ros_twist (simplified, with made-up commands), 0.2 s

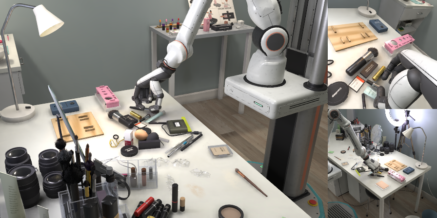R 508 -199 773, 18 24 -95, 45 -88 -14, 9, tips 25 45 155, 25 89 156, 9 61 105, -14 57 94, -31 56 85. Base. Camera 1092 983 1423, -44 -78 -44, -87 49 0

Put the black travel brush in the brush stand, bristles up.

twist: {linear: {x: 0.002, y: 0.002, z: -0.004}, angular: {x: 0.00, y: 0.00, z: 0.00}}
gripper: {position: 0.009}
thumb: {thumb_x: 0.000, thumb_y: 0.000, thumb_z: 0.000}
index: {index_x: 0.000, index_y: 0.000, index_z: 0.000}
middle: {middle_x: 0.000, middle_y: 0.000, middle_z: 0.000}
ring: {ring_x: 0.000, ring_y: 0.000, ring_z: 0.000}
little: {little_x: 0.000, little_y: 0.000, little_z: 0.000}
cmd_vel: {linear: {x: 0.000, y: 0.000}, angular: {z: 0.00}}
